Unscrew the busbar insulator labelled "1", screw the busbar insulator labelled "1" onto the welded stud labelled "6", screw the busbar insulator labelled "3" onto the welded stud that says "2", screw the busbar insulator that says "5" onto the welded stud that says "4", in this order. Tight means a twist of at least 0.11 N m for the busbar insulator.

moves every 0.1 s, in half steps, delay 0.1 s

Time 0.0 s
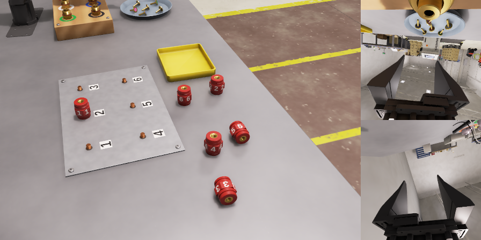C538 R442577280545526415588499547075 L464578510590542505498492600075

hold
R505498510504498498500
R512496525511492497496
R520494549524486495500
R530490574535480491495
R534492593545476492500
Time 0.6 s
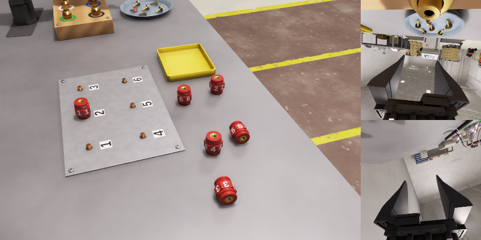C538 R444578287551535421586491551068 L464578510590542505498492600075

R534496602549476497497
R534502608552476502500
R534506610555478505496
R531506611557482509500
R527502609556484513500
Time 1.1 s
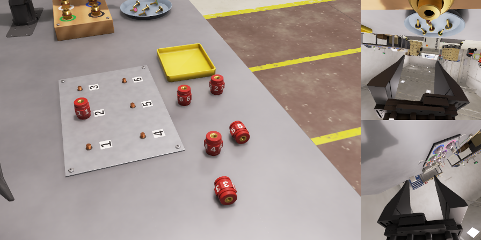C538 R452580312563563454576466556061 L464578510590542505498492600075

R522502612552486518500
R517504614548490522500
R509506620544492529500
R502506622540494537500
R495508629533496541500
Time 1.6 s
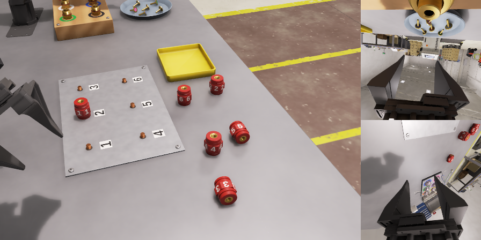C538 R457582341551586493577458547061 L464578510590542505498492600075

R493508632523496546500
R491506633510496548500
R491506633499498548500
R492510623492498541500
R496516608486498536500
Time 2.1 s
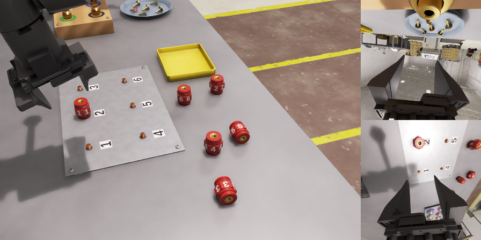C538 R455584374515599507587483546061 L464578510590542505498492600075

R496524578485498525500
R496530543491500513500
R496524513
hold
hold
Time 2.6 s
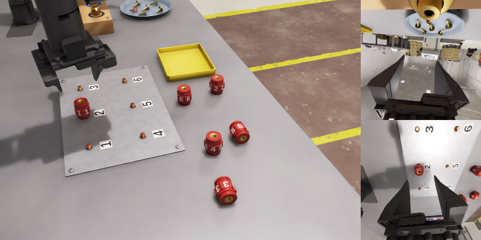C538 R454588387501600501588499547061 L464578510590542505498492600075

hold
R494522497497512506496
R490540499496524510490
R489556500496530513500
R492562500500530511497
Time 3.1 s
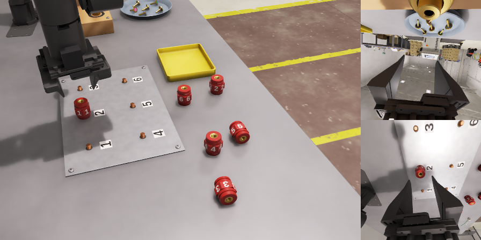C538 R453593387497600499592503538051 L464578510590542505498492600075

R493562502502520507500
R494554500
R499538499
R499526499
hold
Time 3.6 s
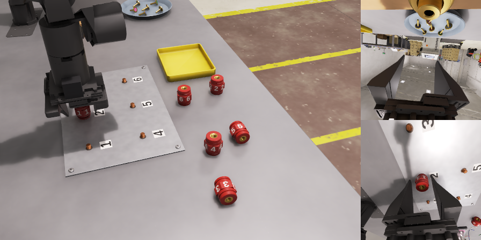C538 R453604387494600500596506528048 L464578510590542505498492600075

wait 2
R499502499
R499500499501500501475
R500500500
R500500500
hold
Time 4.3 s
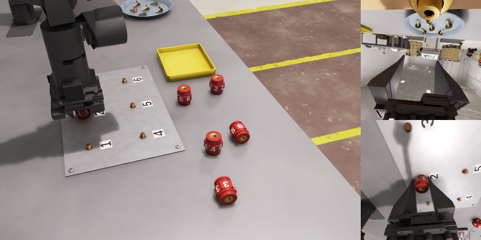C538 R453605387494600501596505528027 L464578510590542505498492600075

hold
R496500499500500503495
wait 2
R497498500503464503500
R499498501506426503500
R499498501507394501500
R497498500507380501500
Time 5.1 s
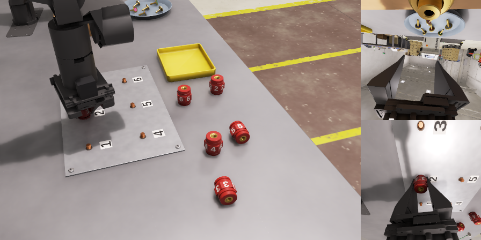C538 R453605387494600501582505556027 L464578510590542505498492600075

R497498497507374501500
R497500497507372501500
R499500499507374501500
R499500499506374503500
R497502497506374503500
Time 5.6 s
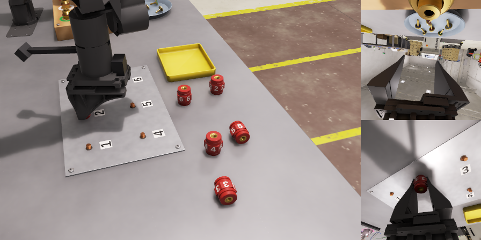C538 R453605387494600500491499600027 L464578510590542505498492600075

R497502497506374503500
R496502496506374503500
R494502495506374503500
R493500496506372503500
R491500495506374503500
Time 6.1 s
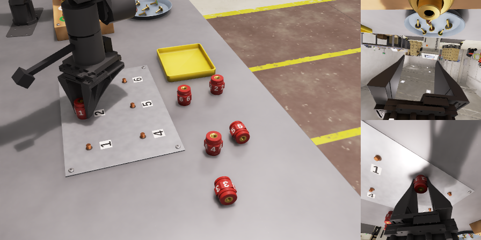C538 R453605386494600500408495540027 L464578510590542505498492600075

R493502496506374503500
R493502496506374503500
R493502496506374503500
R493502496506378503500
R491502495506388503500
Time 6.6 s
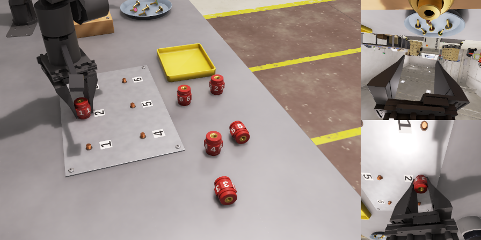C538 R454605386494600499422495438027 L464578510590542505498492600075

R491500495506406503500
R490500496503440503500
R491500495500476503513
hold
hold
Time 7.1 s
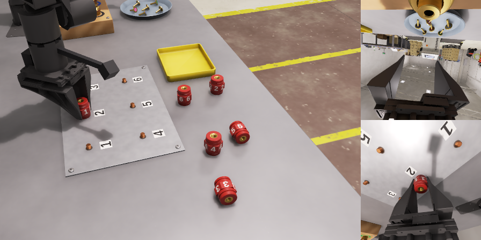C538 R454606386494600499466497406039 L464578510590542505498492600075

hold
R493500496499506501500
R496498499497536500500
R497498500496574502500
R502498504494604500500
R502498504493620499500
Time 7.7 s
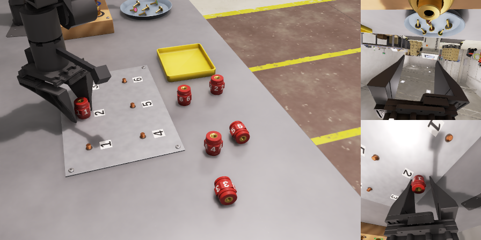C538 R453606386494600499445496416040 L464578510590542505498492600075

R503498503490626499500
R501498501490628499500
R503498500493628499500
R501498501493628499500
R503498503492628500500
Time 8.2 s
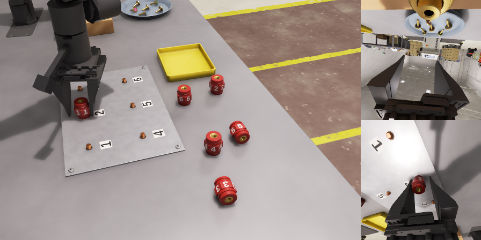C538 R453605386493600499401493508040 L464578510590542505498492600075

R503498503492628500500
R501498501493628499500
R501498501493630499500
R499498501493628499500
R496498499493628499500
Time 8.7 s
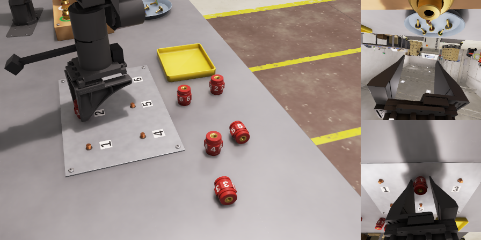C538 R453605386493600500462497593040 L464578510590542505498492600075

R496498499493628499500
R500498500493630499500
R500500500493630499500
R500500500492628500500
R501500499493614502500
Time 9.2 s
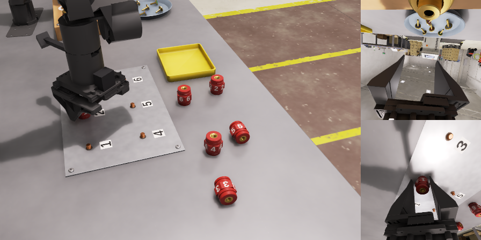C538 R452605387493600501566504575040 L464578510590542505498492600075

R500502497494598500500
R498502496496562502500
R497500497497528500483
hold
hold
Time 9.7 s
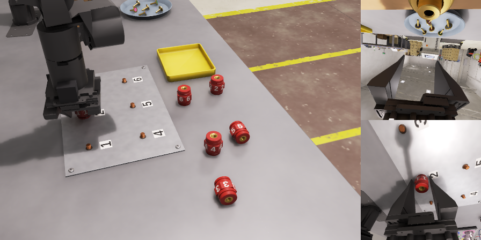C538 R453605387494600501598506518029 L464578510590542505498492600075

hold
hold
R493500496499500501495
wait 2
R494498497501462501500
R496496499503422503500
R494494500504388504500
R496496499506376503500
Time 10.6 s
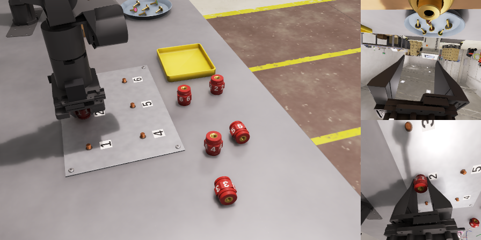C538 R453605387494600501592505540027 L464578510590542505498492600075

R496496499507370501500
R496498499506370503500
R494498497506370503500
R494498497507370504500
R494498497506370505500
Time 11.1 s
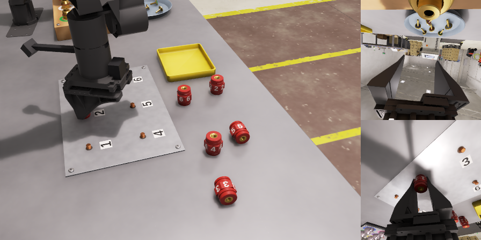C538 R453604387495600500508500600027 L464578510590542505498492600075

R494498497504370504500
R493498496504372504500
R491498495504370504500
R491498495504370504500
R491500495506372503500
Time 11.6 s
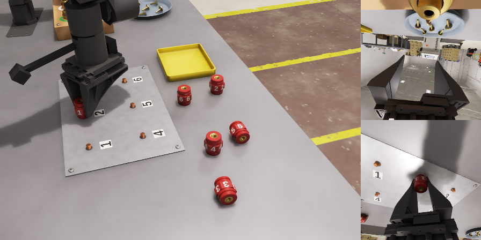C538 R454605387494600500415495552027 L464578510590542505498492600075

R491500495506370503500
R491500495506370503500
R491500495506372503500
R491500495504376504500
R493500493504386504500
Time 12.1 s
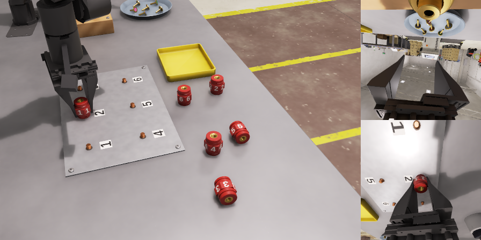C538 R454605387494600500415495447027 L464578510590542505498492600075

R491498495503402503500
R493498496501438501500
R493498496500474503513
hold
hold
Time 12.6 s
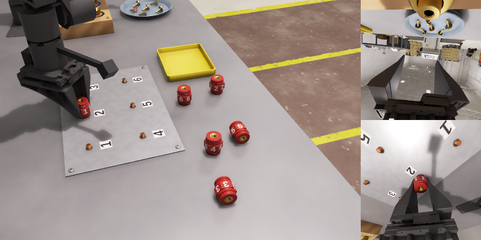C538 R453605386494600499466497406027 L464578510590542505498492600075

hold
hold
hold
R494498497500504500500
R497498500497534500500
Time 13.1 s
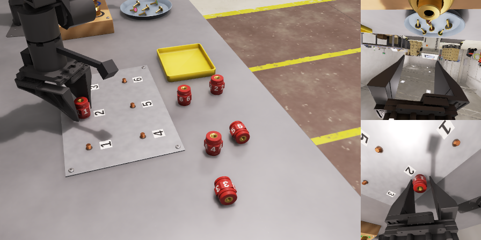C538 R453605386494600498466496406040 L464578510590542505498492600075

R499498501494572500500
R502496504493602499500
R503496503494618497500
R504496501494626497500
R503498500493628499500
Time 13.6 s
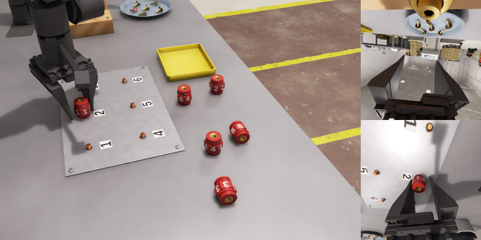C538 R453605386494600498417494445040 L464578510590542505498492600075

R503498500490630499500
R501498501490630499500
R501498501493628499500
R503500500493628499500
R501500501493628499500
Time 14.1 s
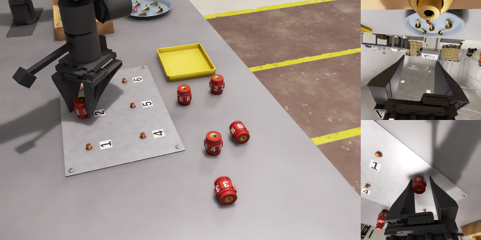C538 R453604386493600499414495550040 L464578510590542505498492600075

R500498503493628499500
R501496501493626499500
R499496499493628499500
R496498499493628499500
R497498500493628499500
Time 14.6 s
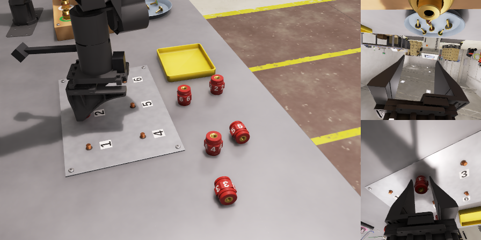C538 R453604386493600500505501600040 L464578510590542505498492600075

R500498500493626499500
R500500500493626499500
R499502501493616499500
R499502499494598500500
R498500496497562500500
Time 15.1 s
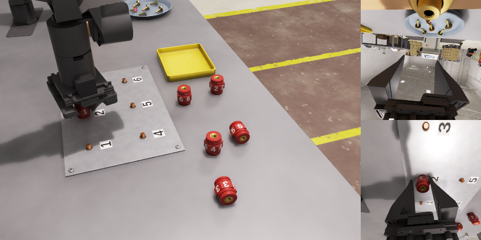C538 R452604387494600500590506544040 L464578510590542505498492600075

R497500497497526500483
R496500499
hold
hold
R493500499500500503500
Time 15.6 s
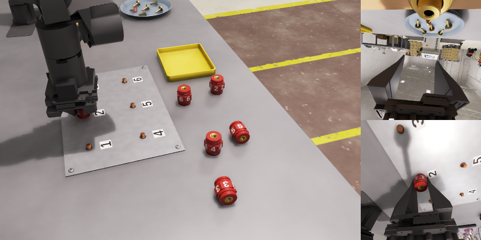C538 R453604387495600501598505517027 L464578510590542505498492600075

R493500499500500503495
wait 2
R494500500503462503500
R497500503506422503500
R496500502506390503500
R496500502507378504500
R494500500507372504500
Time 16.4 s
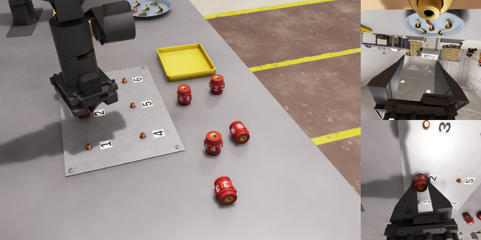C538 R453604387495600501576504565027 L464578510590542505498492600075

R494502500507370504500
R494502500506370503500
R496504499506368503500
R496504499504370504500
R494504497504372504500
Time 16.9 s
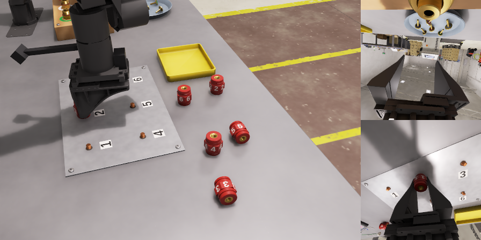C538 R454604387495600500476498597027 L464578510590542505498492600075

R493504496504372504500
R491504495504370504500
R490504493504370504500
R490504493506370503500
R491504492506370503500
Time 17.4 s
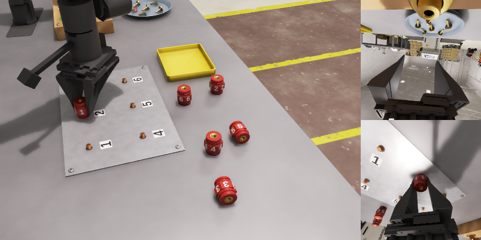C538 R454604387494600500403495522027 L464578510590542505498492600075

R491504492503372503500
R490504493503370503500
R491504495506374503500
R491504495506384503500
R490504493503402503500
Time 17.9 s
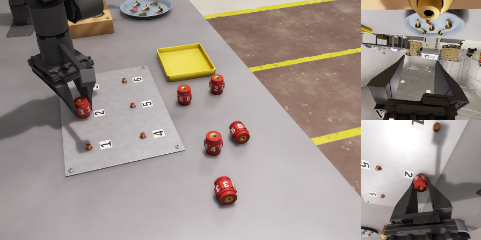C538 R453604387494600500436496423027 L464578510590542505498492600075

R491504495501440501500
R491502495500474503513
hold
hold
R493502496499500501500
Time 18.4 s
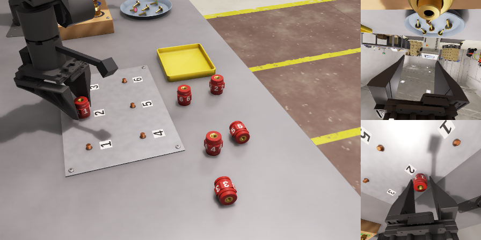C538 R453605386494600499467497406040 L464578510590542505498492600075

R494502497499506501500
R497502497496538502500
R500502500494574500500
R503500503493604499500
R504496504493618499500
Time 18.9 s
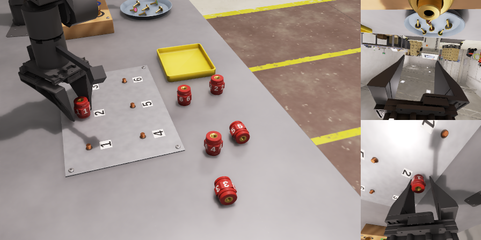C538 R453605386493600498438494422040 L464578510590542505498492600075

R504498501493626499500
R503498500491628498500
R503498500491628498500
R503498503493628499500
R503498503493628499500
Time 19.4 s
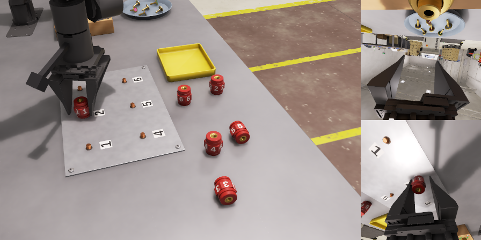C538 R452604386493600498401493508040 L464578510590542505498492600075

R503500503493630499500
R503500503493626499500
R501498501492628500500
R501498501493628499500
R499496501493630499500
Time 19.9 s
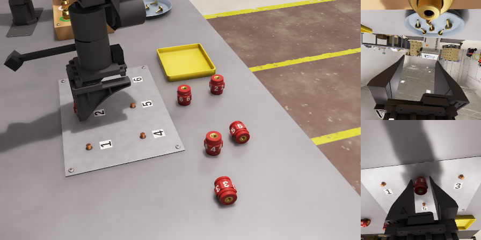C538 R452604386493600500472498596040 L464578510590542505498492600075

R496496499493628499500
R497498500493628499500
R497498500493628499500
R499498499492626500500
R500500500493616502500
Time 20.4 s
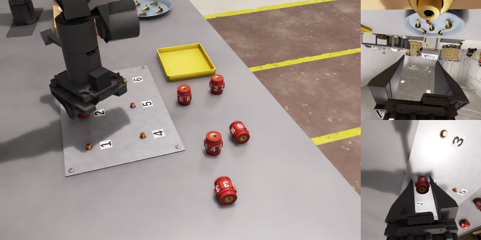C538 R452604387494600501573504569040 L464578510590542505498492600075

R499502499493598502500
R497500497496562502500
R496500496497528500483
hold
hold
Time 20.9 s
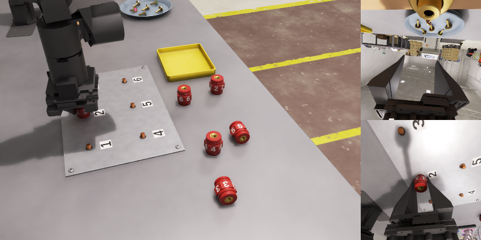C538 R453604387494600501598505518028 L464578510590542505498492600075

hold
hold
R493500496499500501495
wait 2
R494500497501462501500
R497500497504422501500
R496500499504390501500
R496500499506378503500
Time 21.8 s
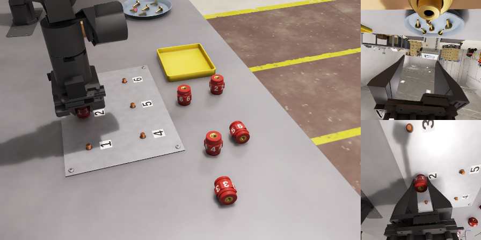C538 R453604387495600501591504540027 L464578510590542505498492600075

R497500497506372503500
R496502496506370503500
R497502497504370501500
R497504497504370501500
R497504497506370503500
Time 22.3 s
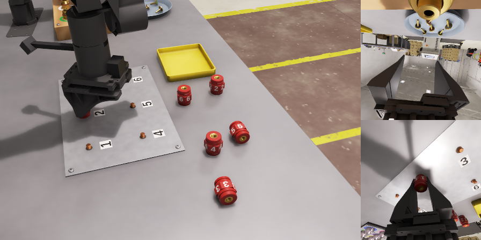C538 R453603387494600500509500600027 L464578510590542505498492600075

R497504497504368504500
R496504496504370504500
R493504496506370503500
R493504496506370503500
R493504496506370503500
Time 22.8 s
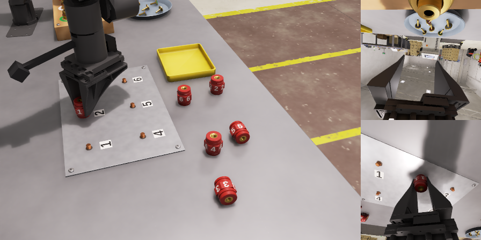C538 R453603386494600500415495553027 L464578510590542505498492600075

R493504496506372503500
R493504496506374503500
R491504498506372503500
R490504496506374503500
R491504495504384504500
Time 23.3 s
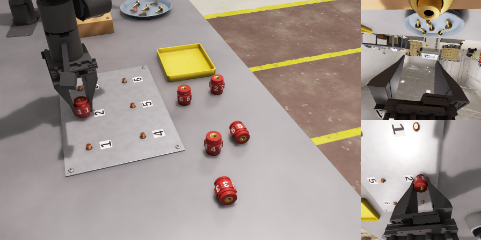C538 R454604386494600499415495448027 L464578510590542505498492600075

R491502495503402503500
R491502495503440503500
R491502495500474503513
hold
hold
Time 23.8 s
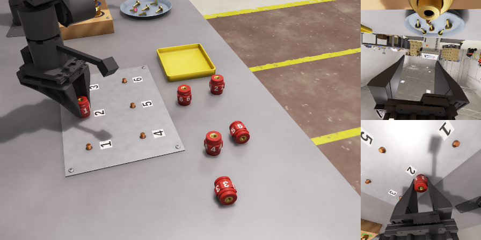C538 R454604386495600499466497406027 L464578510590542505498492600075

hold
R493502496499504501500
R494500500497536503500
R496500502496574502500
R502500504493604499500
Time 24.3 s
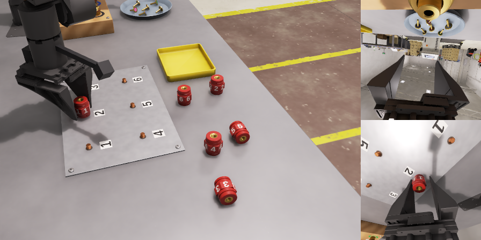C538 R453604386494600498452496412040 L464578510590542505498492600075

R503500503491618498500
R501500501491626498500
R501498501491628498500
R503498500493630499500
R503498500493630499500
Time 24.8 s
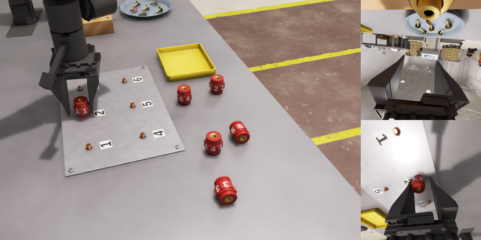C538 R453604386493600498400493496040 L464578510590542505498492600075

R503500503493628499500
R504500504491628498500
R503498503493628499500
R501496501493628499500
R501496501493630499500
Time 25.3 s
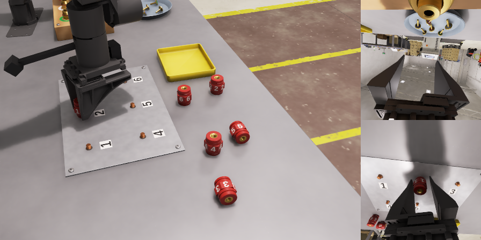C538 R452604386493600499452497588040 L464578510590542505498492600075

R497496500494628497500
R496496499494626497500
R497498500493628499500
R499500501492628500500
R497502500492628500500
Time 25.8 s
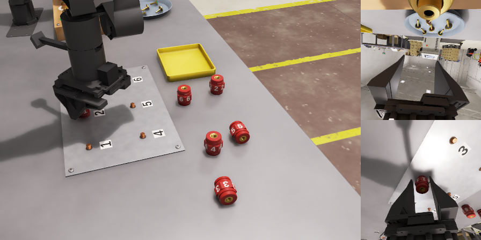C538 R452604387494600500556503583040 L464578510590542505498492600075

R499500499493616499500
R497500497494600500500
R497500497496562502500
R496502496499526501483
hold
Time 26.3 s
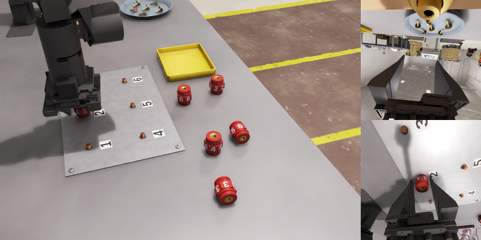C538 R453604387494600501598506519040 L464578510590542505498492600075

hold
hold
hold
R490500496499502501495
hold
hold
